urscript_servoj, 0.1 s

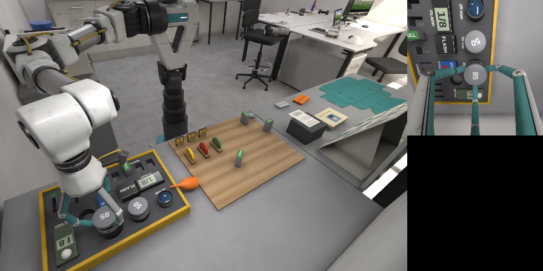R joints 84 57 -77 78 84 -94 48, 645 -479 101, 0 1 -100, 88 -47 0, 53, tips 0 -32 198, 28 17 199, -29 17 199. Torso joints 317. Base. Camera 979 -419 598, -63 41 -65, 51 86 5
servoj([1.4695, 0.9883, -1.3371, 1.3576, 1.4629, -1.6433, 0.8462])
rq_move(178)
set_thumb([0.000, -0.032, 0.198])
set_index([0.028, 0.017, 0.199])
set_middle([-0.029, 0.017, 0.199])
set_torso([0.317])
set_base([0.000, 0.000, 0.0000])

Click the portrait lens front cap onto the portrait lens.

servoj([1.4580, 0.9893, -1.3363, 1.3543, 1.4620, -1.6290, 0.8416])
rq_move(199)
set_thumb([0.000, -0.013, 0.194])
set_index([0.005, 0.002, 0.191])
set_middle([-0.005, 0.001, 0.192])
